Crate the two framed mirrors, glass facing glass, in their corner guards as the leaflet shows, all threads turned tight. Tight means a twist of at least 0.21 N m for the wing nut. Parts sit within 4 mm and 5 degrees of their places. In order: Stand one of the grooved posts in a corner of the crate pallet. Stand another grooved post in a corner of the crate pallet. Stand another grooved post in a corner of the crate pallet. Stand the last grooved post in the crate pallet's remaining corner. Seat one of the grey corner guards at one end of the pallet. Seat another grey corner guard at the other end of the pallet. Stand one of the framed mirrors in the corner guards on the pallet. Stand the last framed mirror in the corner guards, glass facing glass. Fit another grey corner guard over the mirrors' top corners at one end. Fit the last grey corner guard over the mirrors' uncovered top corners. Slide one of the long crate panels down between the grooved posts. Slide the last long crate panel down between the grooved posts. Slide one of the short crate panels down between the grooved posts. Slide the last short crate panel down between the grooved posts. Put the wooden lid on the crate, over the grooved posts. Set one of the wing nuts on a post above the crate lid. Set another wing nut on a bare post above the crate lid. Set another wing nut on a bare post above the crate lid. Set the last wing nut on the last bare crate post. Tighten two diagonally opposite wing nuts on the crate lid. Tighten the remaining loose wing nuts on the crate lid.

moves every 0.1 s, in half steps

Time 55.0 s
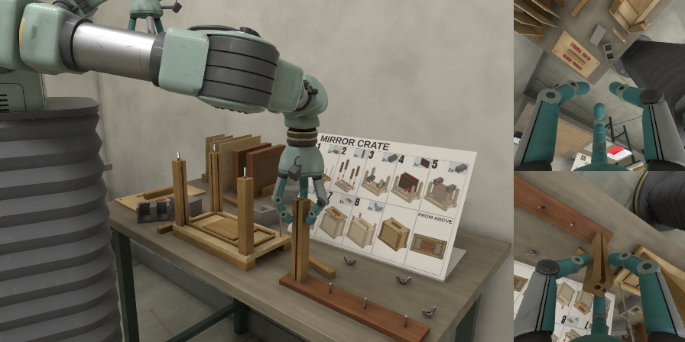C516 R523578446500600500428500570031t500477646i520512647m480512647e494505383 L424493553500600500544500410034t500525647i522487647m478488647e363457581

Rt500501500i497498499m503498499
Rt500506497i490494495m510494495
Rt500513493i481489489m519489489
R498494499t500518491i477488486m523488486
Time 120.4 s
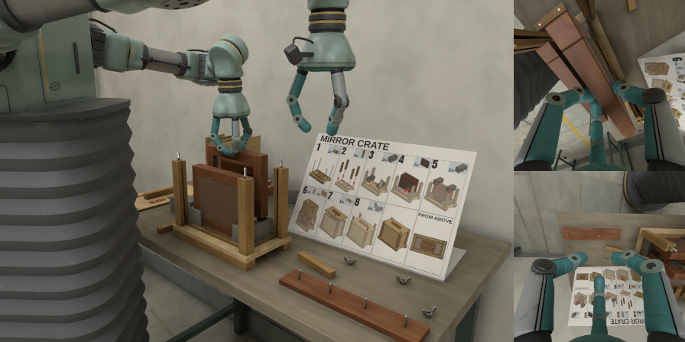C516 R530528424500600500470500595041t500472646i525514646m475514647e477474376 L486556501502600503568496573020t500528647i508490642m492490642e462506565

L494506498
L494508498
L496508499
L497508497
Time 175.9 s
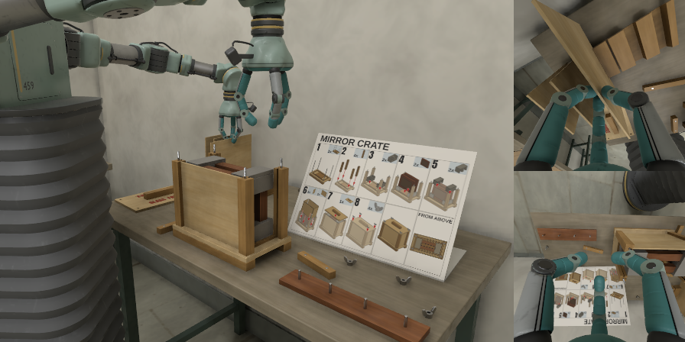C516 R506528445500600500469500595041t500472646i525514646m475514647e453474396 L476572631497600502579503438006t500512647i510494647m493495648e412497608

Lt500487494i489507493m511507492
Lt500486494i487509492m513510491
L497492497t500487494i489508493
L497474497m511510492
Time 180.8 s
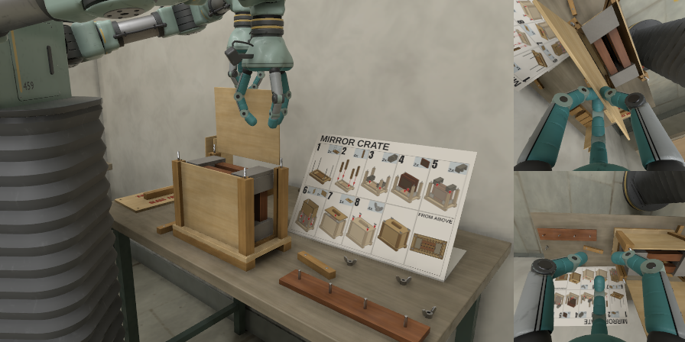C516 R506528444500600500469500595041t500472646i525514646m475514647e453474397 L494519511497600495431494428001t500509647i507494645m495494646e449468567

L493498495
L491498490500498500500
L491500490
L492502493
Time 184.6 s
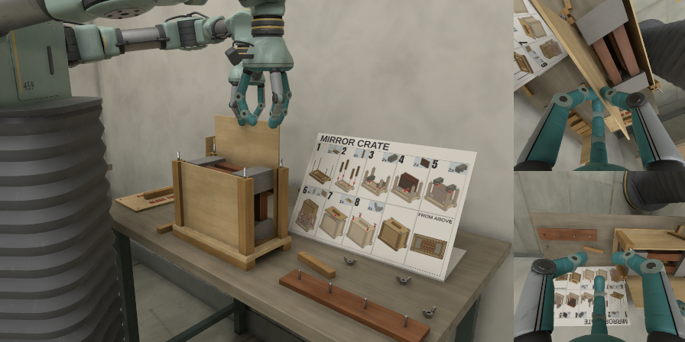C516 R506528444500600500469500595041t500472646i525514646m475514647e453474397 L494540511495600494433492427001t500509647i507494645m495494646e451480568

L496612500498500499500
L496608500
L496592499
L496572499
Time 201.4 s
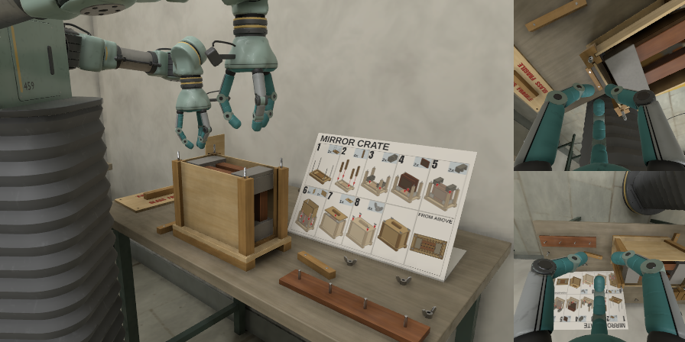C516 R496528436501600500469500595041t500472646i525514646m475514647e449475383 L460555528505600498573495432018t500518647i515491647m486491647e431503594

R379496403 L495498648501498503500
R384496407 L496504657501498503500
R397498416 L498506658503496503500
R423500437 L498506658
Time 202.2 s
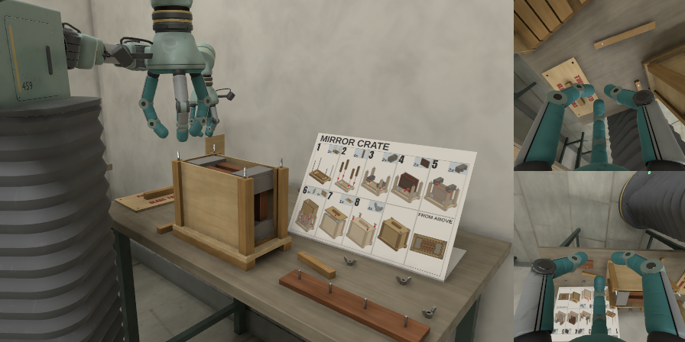C516 R470528414501600500469500595041t500472646i525514646m475514647e431476355 L459557583501600499576498435018t500517647i515491647m486491647e395495615

L496504657504496501500
L496504657503496503500
L497504655
L497504655504498501500
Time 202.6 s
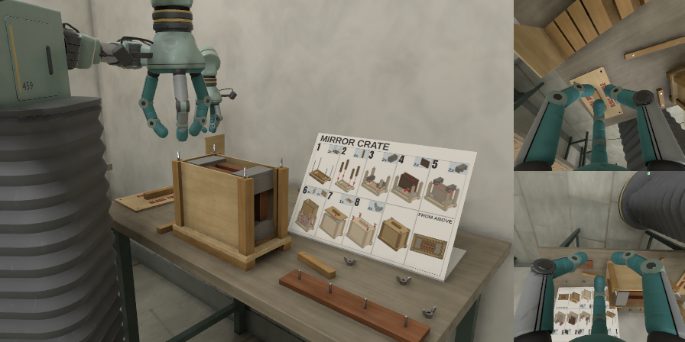C516 R470528414500600500469500595041t500472646i525514646m475514647e431476355 L459558611499600500577500436018t500517647i515491647m486491647e389494617

L498504651504498501500
L497504642504498501500
L498502623504498501500
L497500593
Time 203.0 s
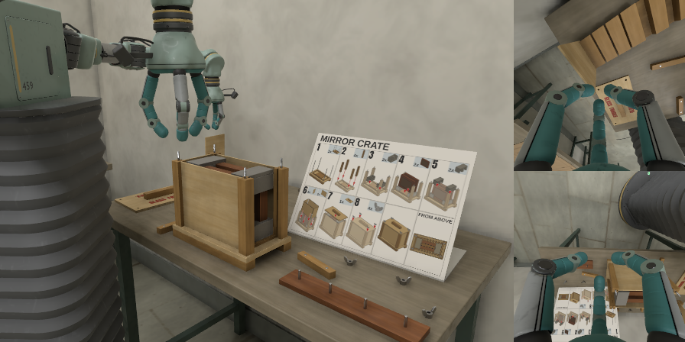C516 R470528414500600500469500595041t500472646i525514646m475514647e431476355 L459560637498600500578502437018t500517647i515491647m486491647e392495616

L499498559
L499496530
hold
L498496499502498501500
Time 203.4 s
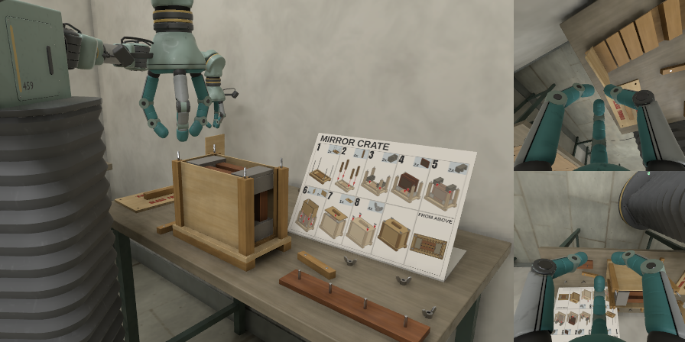C516 R470528414500600500469500595041t500472646i525514646m475514647e431476355 L459560646498600501578502437018t500517647i515491647m486491647e395496615

hold
hold
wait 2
L499496497
L500496496
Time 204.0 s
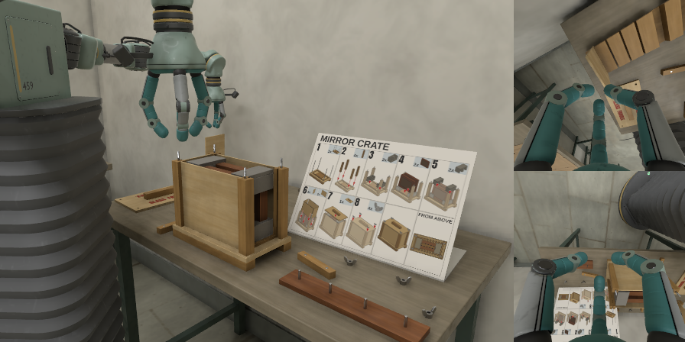C516 R470528414500600500469500595041t500472646i525514646m475514647e431476355 L459560645498600502579503438018t500517647i515491647m486491647e396496615

hold
hold
hold
L496512499t500503500i503499500m497499500
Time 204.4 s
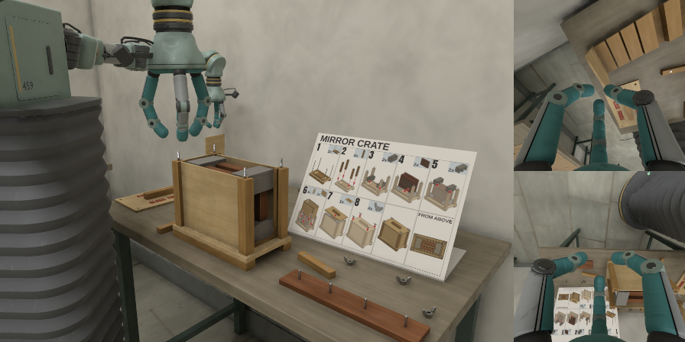C516 R470528414500600500469500595041t500472646i525514646m475514647e431476355 L459560645498600502579503438018t500517647i515491647m486491647e396496615

L494526498500502500500
L494542498t500503500
L496546499
L497542497
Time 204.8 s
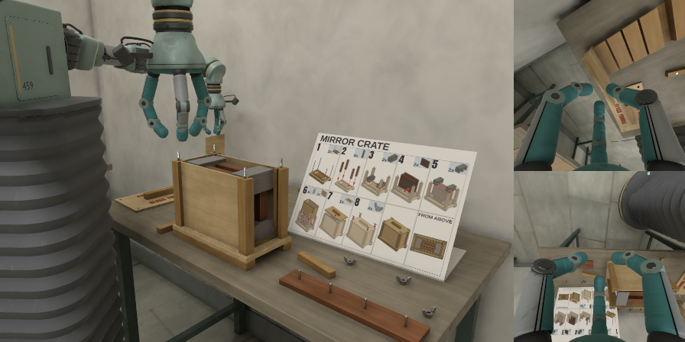C516 R470528414500600500469500595041t500472646i525514646m475514647e431476355 L459568645497600502578503437024t500520647i517490647m483490647e396498614

L497532497
L497516497
hold
hold
hold
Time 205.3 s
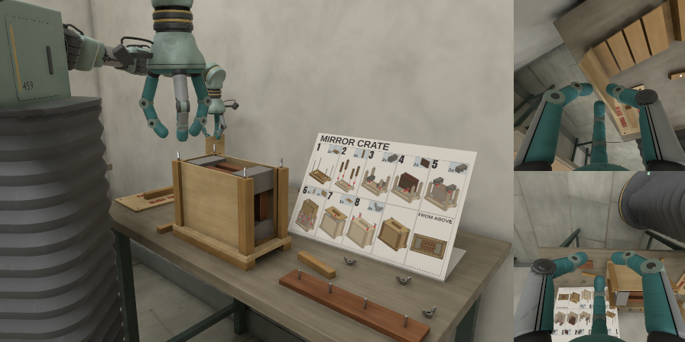C516 R470528414500600500469500595041t500472646i525514646m475514647e431476355 L459571645498600502578503437024t500520647i517490647m483490647e397499614

Lt500494500i495502500m505503500
hold
Li495502500m505503500
Lt500494500i495503500m505503500
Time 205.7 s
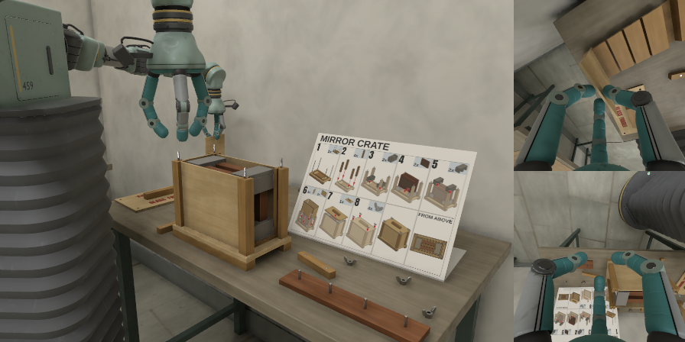C516 R470528414500600500469500595041t500472646i525514646m475514647e431476355 L459571645498600502578503437013t500514647i513492647m488493647e397499614

Lt500495500i496503500m505503500
Lt500495500i495503500m505503500
Lt500499499i495503499m501501499
Lt500500499i495504499
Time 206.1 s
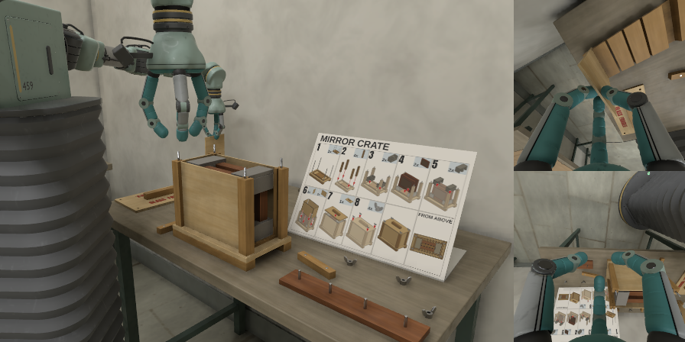C516 R470528414500600500469500595041t500472646i525514646m475514647e431476355 L459571645498600502578503437006t500512647i509494647m491494647e397499614

Li495504499
Lt500495498i497503498m505503498
Lt500490496i492505494m510506495
Lt500487494i488508491m514509492
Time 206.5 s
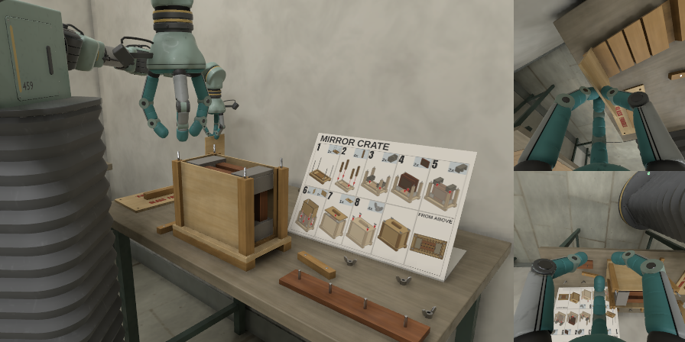C516 R470528414500600500469500595041t500472646i525514646m475514647e431476355 L459571645498600502578503438002t500511647i506495646m493495646e397499614

L497484497t500487494i487509491m513509492
L497464497
L498440493
L502424484i489508492
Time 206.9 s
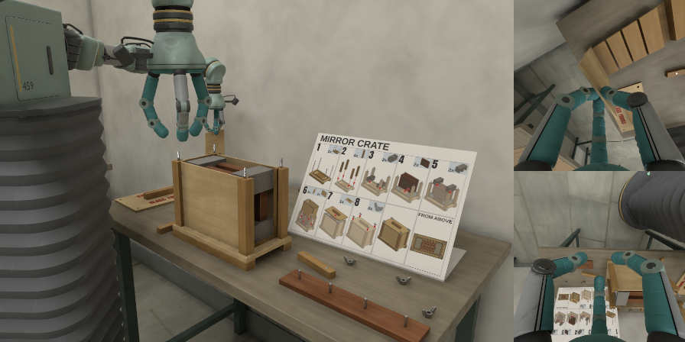C516 R470528414500600500469500595041t500472646i525514646m475514647e431476355 L459565645498600502578503437001t500510647i506495646m494495646e396498615

L509414460
L517408427
L526406399500502500500
L529404385
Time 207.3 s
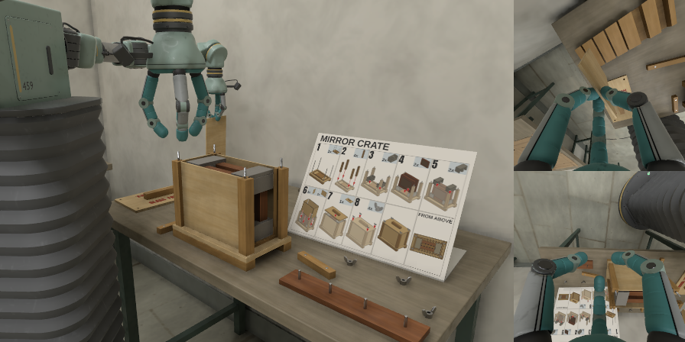C516 R470528414500600500469500595041t500472646i525514646m475514647e431476355 L462549632498600502578503437001t500510647i506495646m494495646e394494615

L530404381
L530404381
L530406381498502499500
L528406382
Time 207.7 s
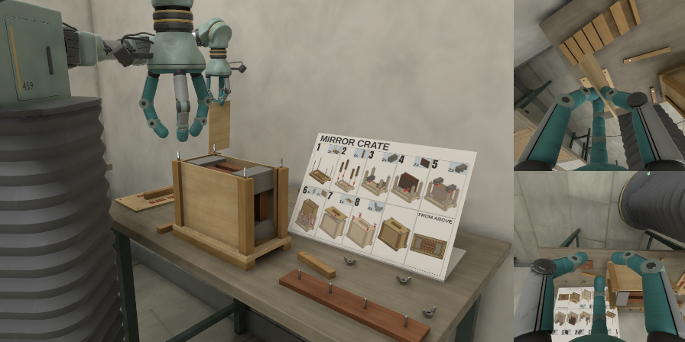C516 R470528414500600500469500595041t500472646i525514646m475514647e431476355 L468533612498600502577502436001t500510647i506495646m494495646e399490614

L528406382e559458475
L529404383e563444470
L530406381500502500500e567430463
L530410377e568428457
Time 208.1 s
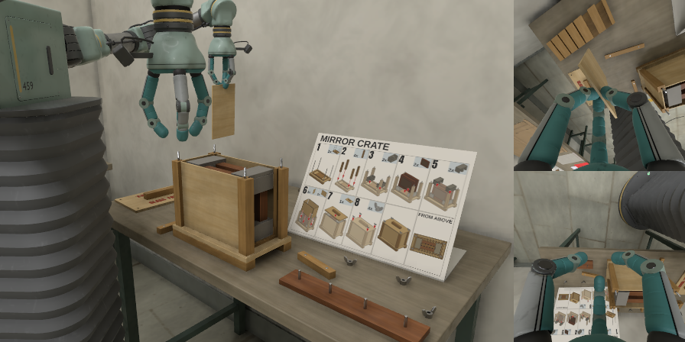C516 R470528414500600500469500595041t500472646i525514646m475514647e431476355 L474517591499600502576502436001t500510647i506495646m494495646e409482609

L532424371498502499500e570436452
L532440365e577448444
L534458359498502499500
L536476355
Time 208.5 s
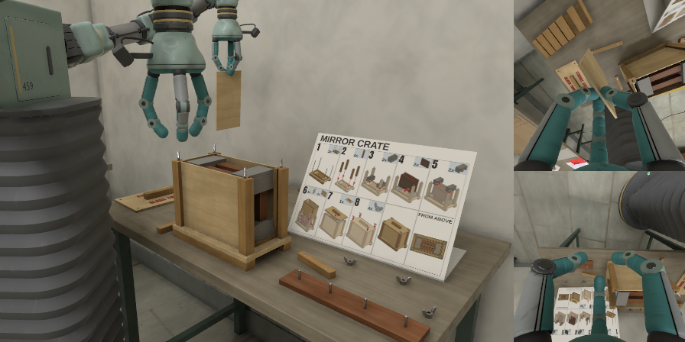C516 R470528414500600500469500595041t500472646i525514646m475514647e431476355 L480507567499600501576501435001t500510647i506495646m494495646e421472601

L538488354t501488493
L537496351498502499500t501488493i490509492
L537496351
L536498353498502499500
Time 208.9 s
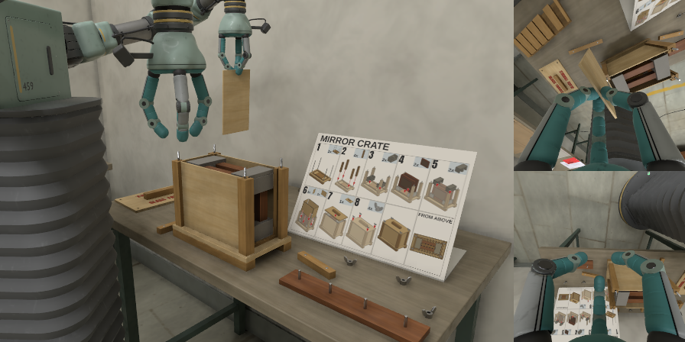C516 R470528414500600500469500595041t500472646i525514646m475514647e431476355 L487506541499600501575501434001t500510647i506496646m494495646e436470587

L536496353
L536498353t501488494i490508494m511508493e578502384
L536498353498502499500e573504376
L536498353
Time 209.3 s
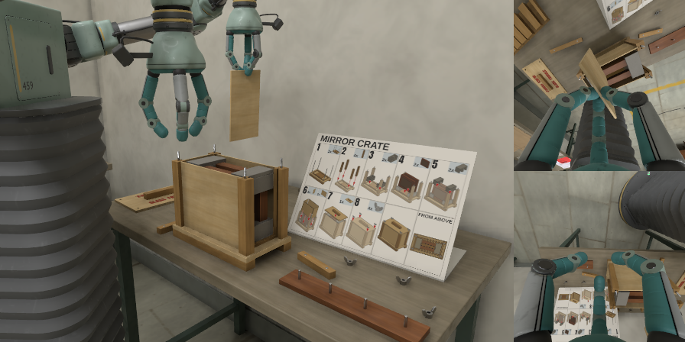C516 R470528414500600500469500595041t500472646i525514646m475514647e431476355 L495506515499600500575501434001t500510647i506496646m494495646e449469568

L536498353t501487493i489509492
L536498355499502497500
L536498360
L533496369499502497500t501487493i490508493m511509492
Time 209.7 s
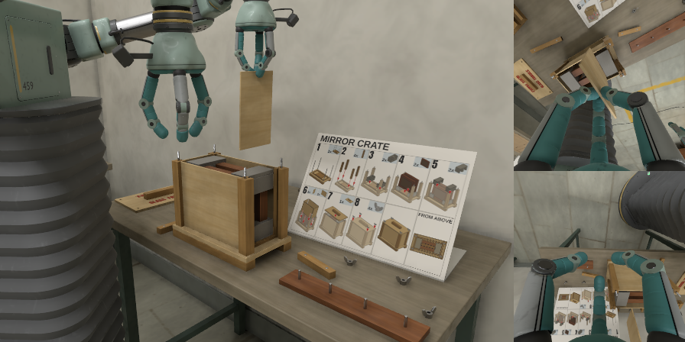C516 R470528414500600500469500595041t500472646i525514646m475514647e431476355 L502506489499600500574501433001t500510647i506496646m494495646e457468544

L524504396t501487493
L514518435t501487493
L505524474t501487493
Lt501487493
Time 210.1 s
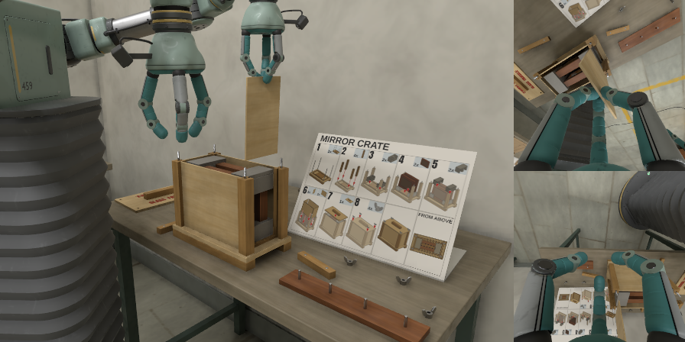C516 R470528413500600500469500595041t500472646i525514646m475514647e431476355 L505510477499600500574501432001t500510647i506496646m494495646e459468528

Lt501487493m510509493
Lt501487493
L496498500t501487493
Lt501487493
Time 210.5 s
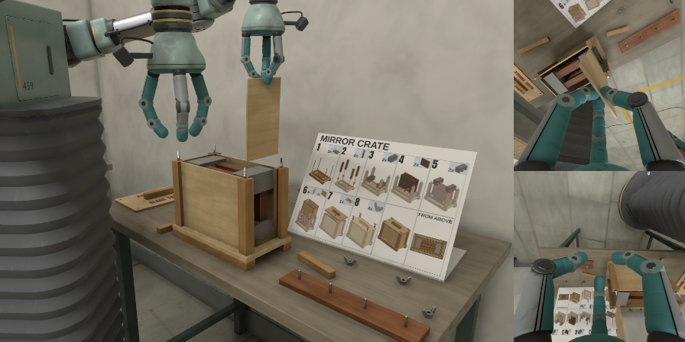C516 R470528414500600500469500595041t500472646i525514646m475514647e431476355 L505510477500600500574500433001t500510647i506496646m494496646e459469529

Lt501487493
Lt502487493
L495498507t502487493
L495498509t502487493
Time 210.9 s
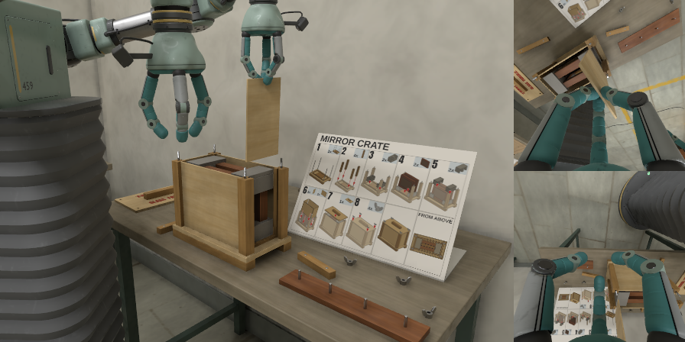C516 R470528414500600500469500595041t500472646i525514646m475514647e431476355 L505510477500600500574500432001t500510647i506496646m494496646e459469529

Lt502487493
Lt502487493m510508493
Lt502487493
Lt502487493
Lt502487493
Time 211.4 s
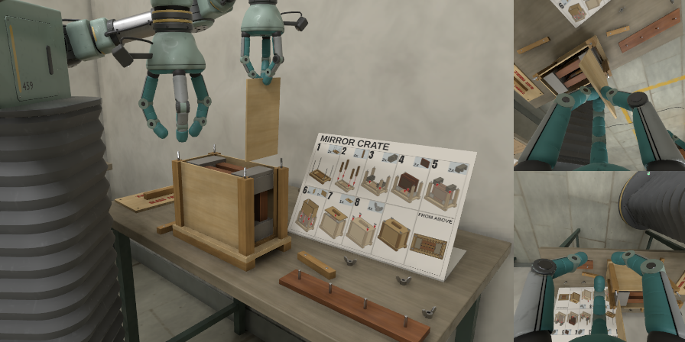C516 R470528414500600500469500595041t500472646i525514646m475514647e431476355 L505510478500600500574500432001t500510647i506496646m494495646e459469529

L497512503497500497500t502487493e505522504
L497528503493498495500t502487493e510544514
L497538503493498495500t502487493e507550520
L497536503t502487493
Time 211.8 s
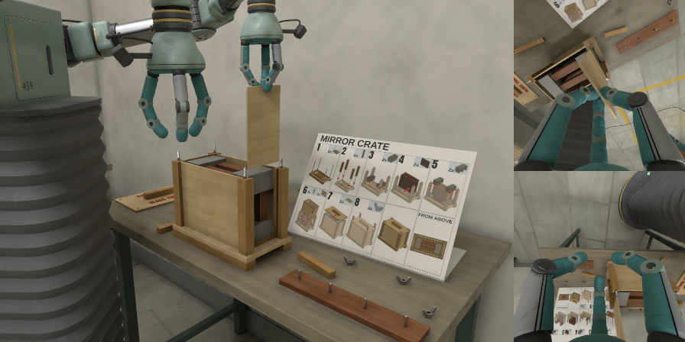C516 R470528414500600500469500595041t500472646i525514646m475514647e431476355 L505515478502600497574496433001t500510647i506496646m494495646e460474532

L497524503t502487493
Lt502487493i491508494
Lt502487493
Lt502487493
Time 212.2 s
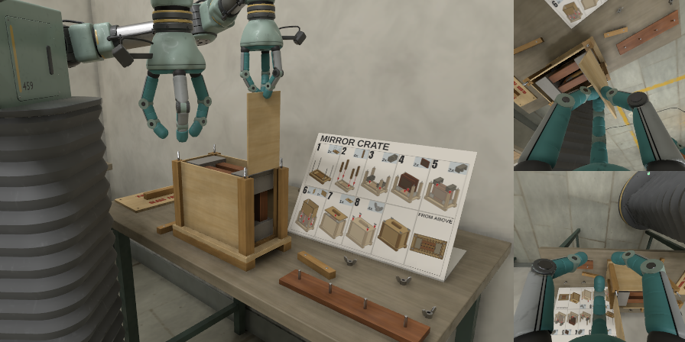C516 R470528414500600500469500595041t500472646i525514646m475514647e431476355 L505517478502600497574496433001t500510647i506496646m494495646e460477533

Lt502487493i490508493
Lt502487493
L497498503t502487493
Lt502487493
L497498503t502487493
Lt502487493
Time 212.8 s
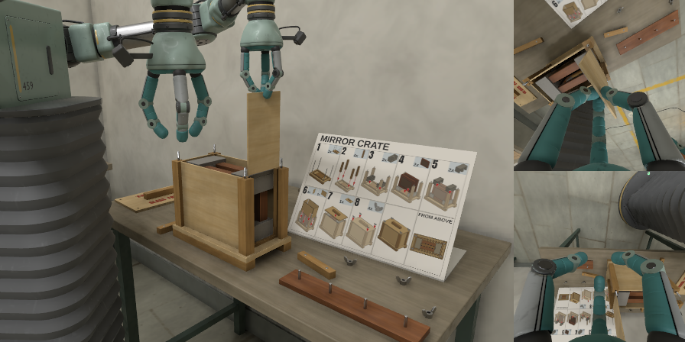C516 R470528414500600500469500595041t500472646i525514646m475514647e431476355 L505518478502600497574496433001t500510647i506496646m494495646e460477533

Lt502487493
Lt502487493m509509493
Lt502487493
Lt502487493
L497498503t502487493
L499502504t502487493
L499508504t502487493
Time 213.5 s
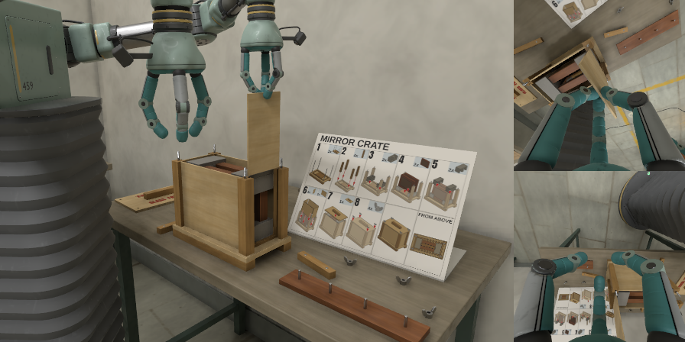C516 R470528414500600500469500595041t500472646i525514646m475514647e431476355 L505518478502600497574496433001t500511647i506496646m494496646e460477533

L499510504t502487493
L497510503t502487493
L497508503t502487493
L497508503t502487493
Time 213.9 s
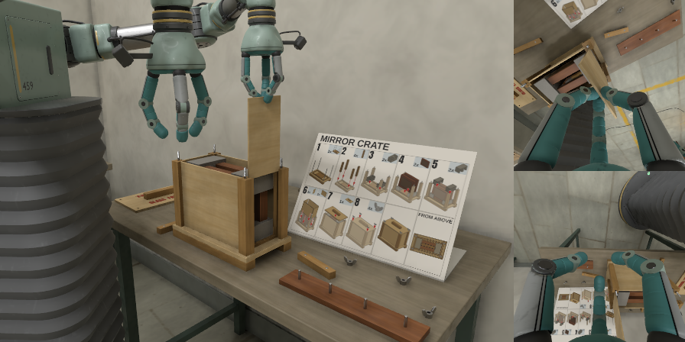C516 R470528414500600500469500595041t500472646i525514646m475514647e431476355 L505520478502600497574496433001t500511647i506496646m494496646e461479533

Lt502487493
Lt502487493
Lt502487493i491508494
Lt502487493
Lt502487493
L495504502t502487493
L493520502t502487493
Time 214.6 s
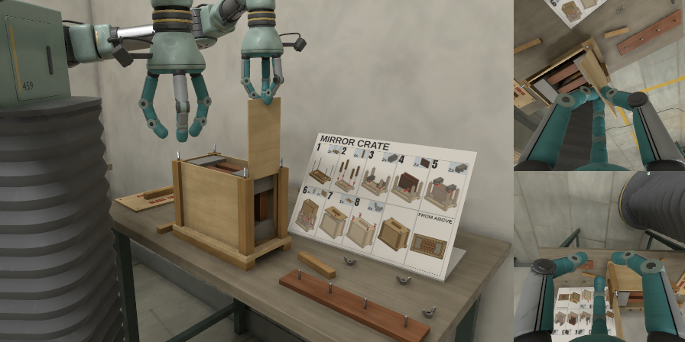C516 R470528414500600500469500595041t500472646i525514646m475514647e431476355 L505521478502600497574496433001t500511647i506496646m494496646e461479534

L493544502t502487493
L495572502t502487493
L497592503t502487493
L497604503t502487493
